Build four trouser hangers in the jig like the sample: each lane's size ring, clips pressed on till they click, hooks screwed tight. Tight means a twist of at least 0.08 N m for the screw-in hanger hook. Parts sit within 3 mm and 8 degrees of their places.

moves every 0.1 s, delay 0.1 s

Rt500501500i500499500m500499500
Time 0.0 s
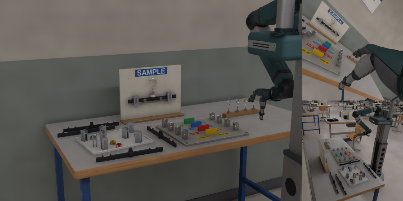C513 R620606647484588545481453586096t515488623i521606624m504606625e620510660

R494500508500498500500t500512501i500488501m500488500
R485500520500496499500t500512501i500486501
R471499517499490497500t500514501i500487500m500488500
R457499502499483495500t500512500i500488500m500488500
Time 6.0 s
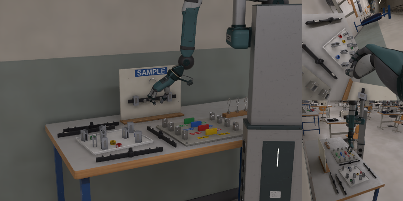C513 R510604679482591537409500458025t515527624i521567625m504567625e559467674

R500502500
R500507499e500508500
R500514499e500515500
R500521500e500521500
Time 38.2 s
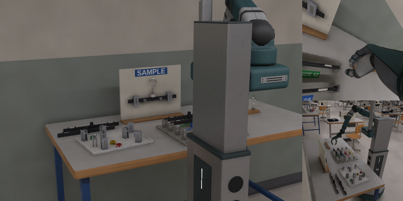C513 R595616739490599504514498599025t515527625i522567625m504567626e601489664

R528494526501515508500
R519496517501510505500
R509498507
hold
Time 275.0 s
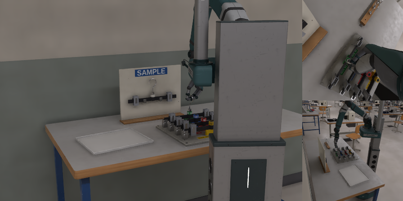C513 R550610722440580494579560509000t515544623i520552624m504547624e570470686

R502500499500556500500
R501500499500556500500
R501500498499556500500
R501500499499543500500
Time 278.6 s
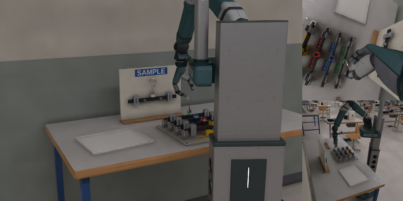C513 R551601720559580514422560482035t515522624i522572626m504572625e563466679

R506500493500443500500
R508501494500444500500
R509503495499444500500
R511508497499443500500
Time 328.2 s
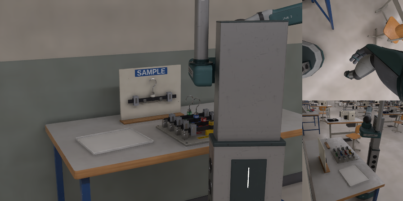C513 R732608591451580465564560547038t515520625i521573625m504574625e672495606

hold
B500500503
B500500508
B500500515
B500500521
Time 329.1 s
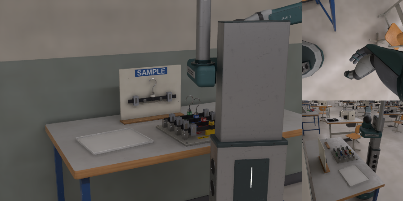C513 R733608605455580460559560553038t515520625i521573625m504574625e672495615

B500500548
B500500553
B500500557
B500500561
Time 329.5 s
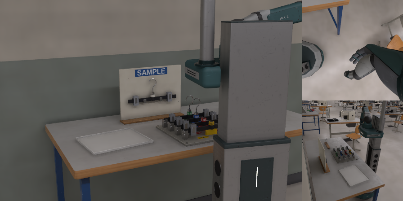C513 R732608627461580454551560561038t515520625i521573625m504574625e669495628

B500500565
R499500501 B500500570
B500500573
B500500576
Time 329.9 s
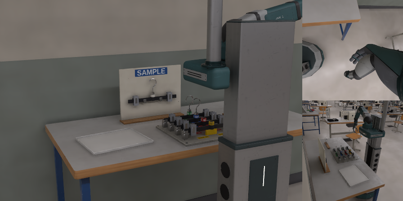C513 R725608655471580447537560570038t515520625i521573625m504574625e663495643

B500500578
B500500580
B500500581
B500500584
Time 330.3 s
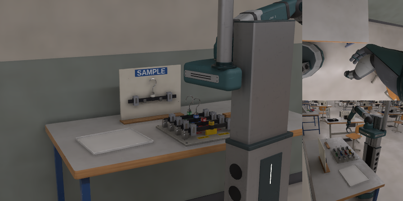C513 R709608685485580442519560577038t515520625i521573625m504574625e652495659

B500500585
B500500585
B500500586
B500500586
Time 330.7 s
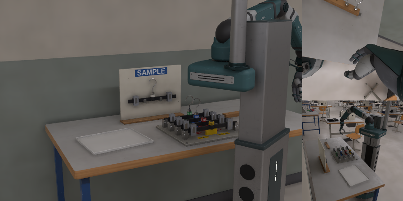C513 R685608712500580440499560580038t515520625i521573625m504574625e636495673

B500500584
B500500583
B500500582
B500500580
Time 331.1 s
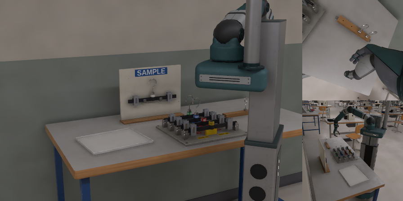C513 R655608732516580442479560577038t515520625i521573625m504574625e618495682

B500500578
B500500575
B500500571
B500500568
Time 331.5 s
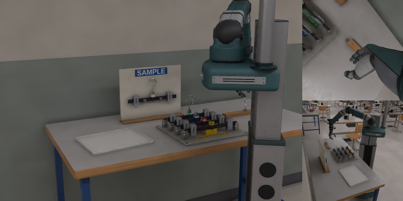C513 R624608743529580447462560570038t515520625i521573625m504574625e600495686

B500500564
B500500560
R501499500 B500500555
B500500551
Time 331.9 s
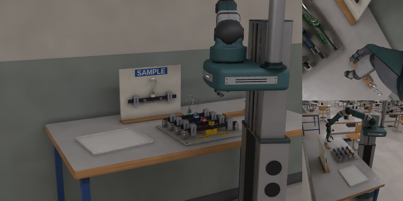C513 R597608747538580453449560561038t515520625i521573625m504574625e585495686

B500500546
B500500541
B500500536
B500500530
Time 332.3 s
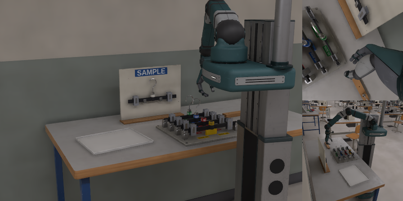C513 R578608746544580459441560554038t515520625i521573625m504574625e575495684

R501500500 B500500524
B500500518
B500500513
R501500500 B500500507
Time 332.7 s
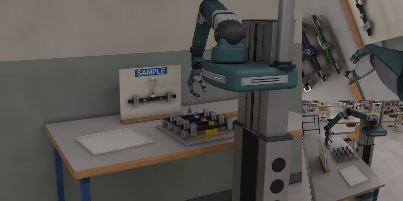C513 R569608745547580462438560550038t515520625i521573625m504574625e570495683

B498500502
B491500502
B481500504
B471500506
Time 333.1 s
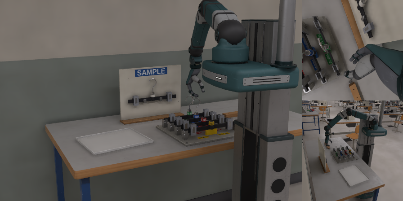C513 R569608745548580463437560549038t515520625i521573625m504574625e573495684

B463500508
B455499511
B447499513
B441499512
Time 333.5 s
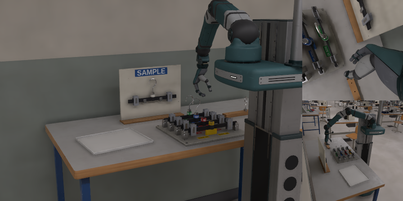C513 R582608749549580464436560547038t515520625i521573625m504574625e589495688

B437499513
B434499515
B432499515
B432499515
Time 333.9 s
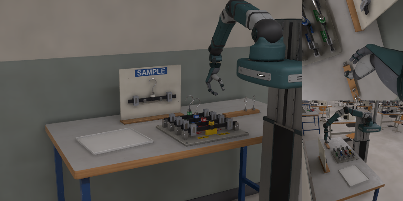C513 R603608757550580466434560544038t515520625i521573625m504574625e613495697

B433499515
B436499514
B441499513
B446499512
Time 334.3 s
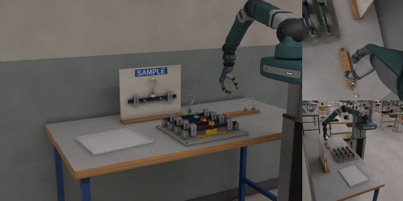C513 R624608766551580469432560541038t515520625i521573625m504574625e636495705

B452500510
B461500508
B470500508
B479500506
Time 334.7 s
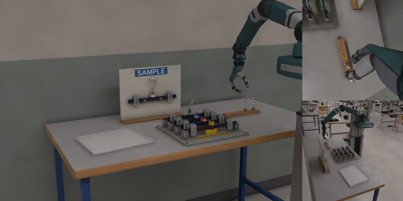C513 R638608772552580470430560539038t515520625i521573625m504574625e650495712

B488500503
hold
hold
hold
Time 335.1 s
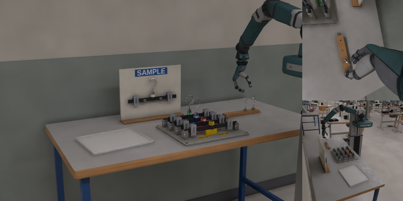C513 R640608774553580471430560539038t515520625i521573625m504574625e652495713

hold
hold
hold
hold
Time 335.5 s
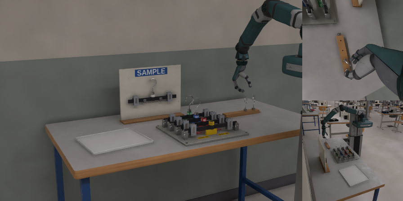C513 R640608774553580471430560539038t515520625i521573625m504574625e652495713

hold
hold
hold
R503512499500502500500
R506525498500503500500
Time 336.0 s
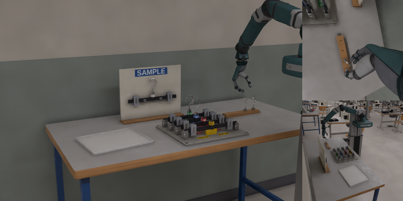C513 R640608774553580471430560539038t515520625i521573625m504574625e652496713

R505530499500502500500
R502527500
R500521499
R500516499
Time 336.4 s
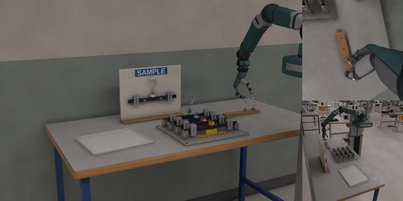C513 R642620773552580469431561540038t515520625i521573625m504574625e653505715

R500509500
hold
hold
hold
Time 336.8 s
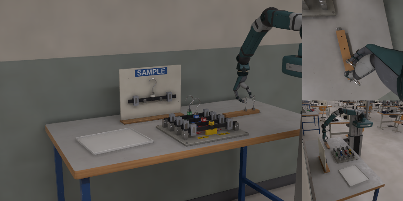C513 R642623773552580469431560541038t515520625i521573625m504574625e652506716

Rt502516500i501492501m500491501
Rt502519499m500490500
Rt502520498i501491500m500489499
Rt502513497i499488498m501488497
Ri499488498m501488497
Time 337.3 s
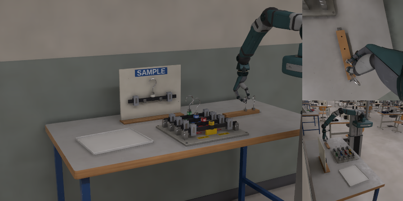C513 R642623773552580469431560541008t517540624i522563626m504562625e652506716

Rt500503499i499488497m500490497
Rt500501500
hold
hold
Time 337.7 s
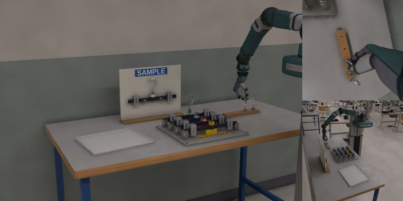C513 R642623773552580469431560541000t517543623i521554624m504551622e652506716

hold
R500491500
R500481500
R499471500500501500500
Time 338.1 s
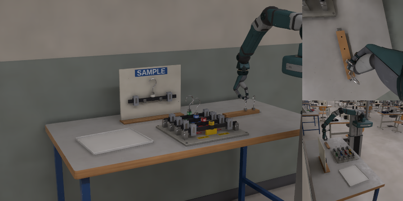C513 R642620773552580469431560541000t517542623i521554624m504550622e653503715

R499466499
R497466496500501500500
R494471493500502500500
R489482488499503500500
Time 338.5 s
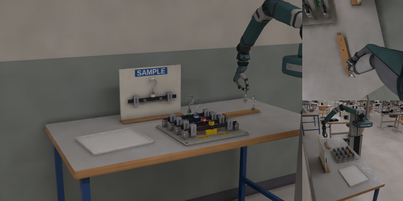C513 R640606771551580469432560542000t517542623i521554624m504550622e652491712

R485493482499505500500
R479498476500507500500
R474499470500508500500
R471499465500509500500
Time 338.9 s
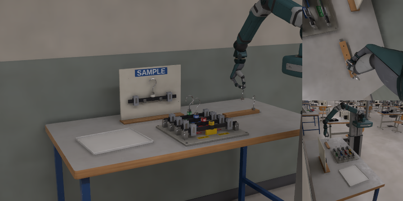C513 R631604761548580464436560548000t517542623i521554624m504550622e648485707

R468500462500509500500
R466500461499509500500
R466500460499509500500
R466500459500509500500
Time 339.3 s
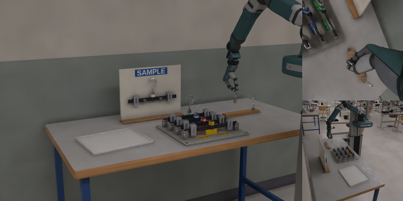C513 R616604744543580457444560556000t517542623i521554624m504550622e639479700

R465500458500509500500
R465499459500509500500
R466500460500508500500
R466500459500507500500
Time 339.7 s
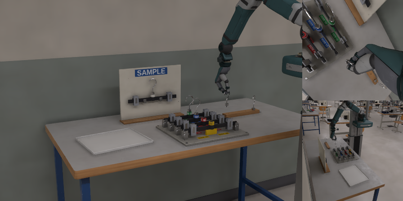C513 R600604726537580452451560563000t517542623i521554624m504550622e630474692

R465500458500507500500
R465499459500507500500
R466499460500507500500
R467500461500507500500
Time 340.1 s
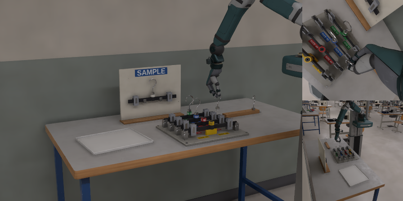C513 R585604708532580449458560568000t517542623i521554624m504550622e621473682

R468500462500507500500
R471500466500506500500
R475500471500505500500
R481500478500504500500
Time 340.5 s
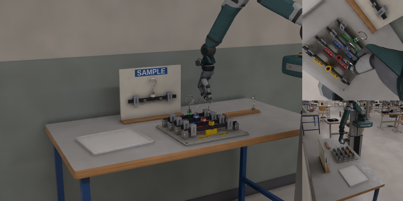C513 R571604694527580446465560571000t517542623i521554624m504550622e614473674

R487500484500503500500
R492500490
R495500495
R498499498
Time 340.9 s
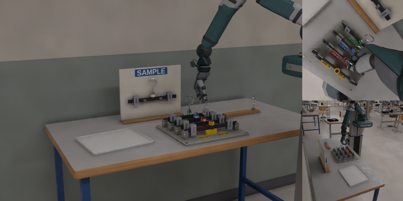C513 R567604689525580445466560572000t517542623i521554624m504550622e612473671

hold
hold
R500500500
hold
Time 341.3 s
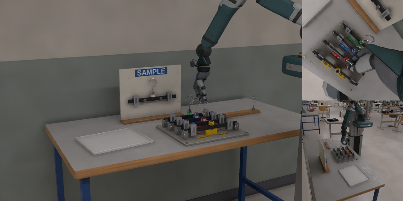C513 R567604688525580445466560572000t517542623i521554624m504550622e612473671

hold
hold
hold
hold
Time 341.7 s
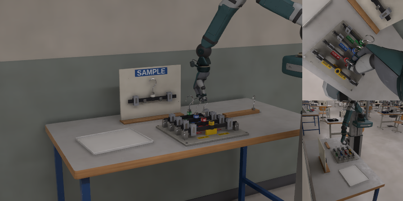C513 R567604688525580445466560572000t517542623i521554624m504550622e612473671

hold
hold
hold
hold
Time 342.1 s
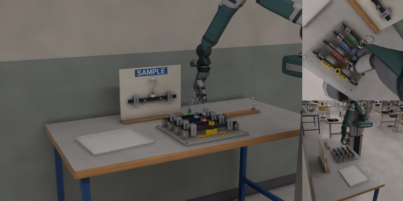C513 R567604688525580445466560572000t517542623i521554624m504550622e612473671

hold
R500501500500501500500
hold
R500502500500501500500
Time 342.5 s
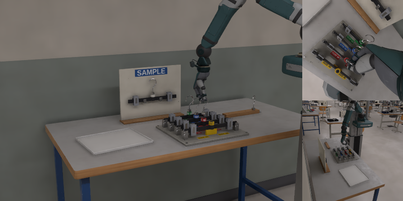C513 R567604688525580445467560573000t517542623i521554624m504550622e612473671

R500502500500501500500
R500502500500501500500
R500501500500501500500
R501502500500501500500
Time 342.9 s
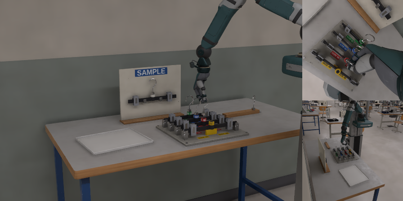C513 R567605688524580445468560573000t517542623i521554624m504550622e611474671

R501502500
R500503500
R500505500
R500506500
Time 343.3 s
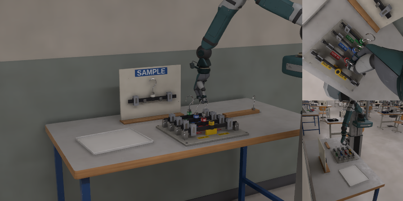C513 R567606688524580445469560573000t517542623i521554624m504550622e611475671

R500505500
R500503500
hold
Rm501499500
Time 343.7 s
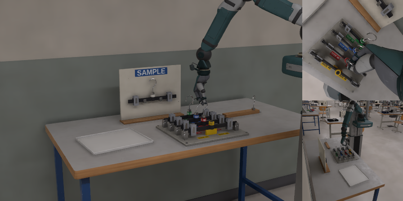C513 R567608688524580445469560573000t517542623i521554624m504550622e610476672

hold
Rm501499500
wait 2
R500502500
R501504500500502500500m499500500
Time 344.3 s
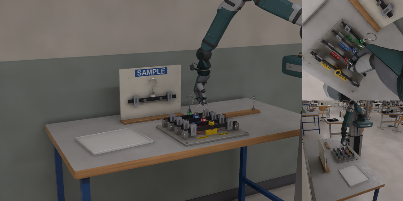C513 R567608688524580445469560573000t517542623i521553624m505550622e610476672

R501503500500509500500
R501501500500519500500
R502500500500534500500
R502500501500546500500
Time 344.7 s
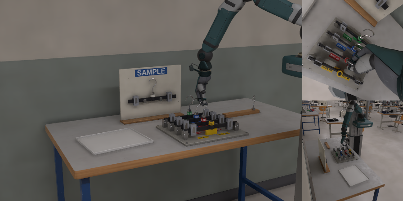C513 R567609688507580440492560579000t517542623i521553624m504550622e611476672

R502500501500551500500
R502500501500553500500m500501500
R502500500500553500500
R502500499500553500500m501501499
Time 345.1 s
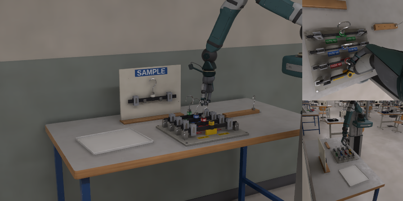C513 R566609689462580453550560562000t517542623i521553624m504550622e612473671

R502500499500553500500m501501500
R502500500500553500500
R502500500500553500500m500500501
R502500499500551499500t501507498m499500501
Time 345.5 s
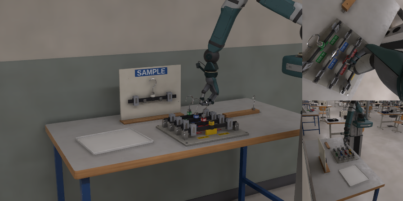C513 R566609690440580495579560507000t517541624i521553624m505551622e611472667

R502499499500538499500t501510497m499499500
R501498500500523500500t501513496
R501496500500511500500t502515495
R501495500t502506498
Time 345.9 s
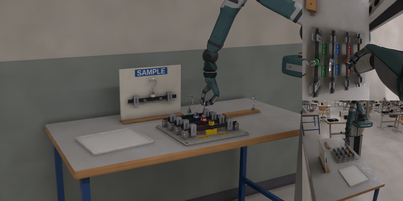C513 R566608691443580518576560475000t516545623i521555625m504551622e611471665

Rt502501499
R500499501
Rt501501499
hold
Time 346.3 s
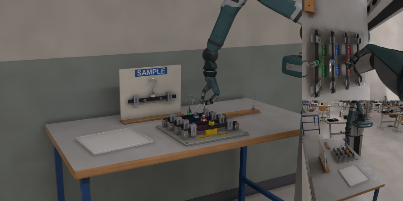C513 R566607691443580518576560475000t517543623i521554624m504550622e611471665

hold
R500498500
R500497500
R500497500
R500497500
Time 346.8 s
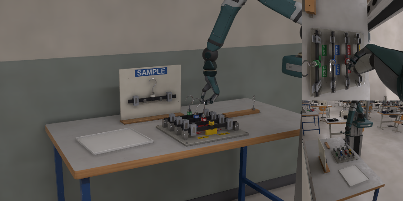C513 R566607691443580518576560475000t517543623i521554624m504550622e611470665

hold
hold
hold
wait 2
R501504500500487500500t498483501i500514501m500516503
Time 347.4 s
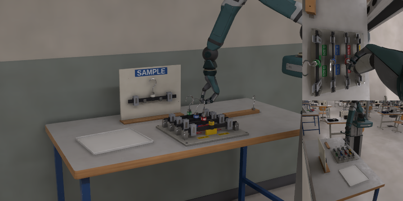C513 R566606691443580518576560475000t517543623i521554624m504550622e611470665

R501508501500475500500t498479501i500518501m500522503
R500506501500470500500i500517501
R499501501500469500500i500508500
R501494502500465500500i500502500
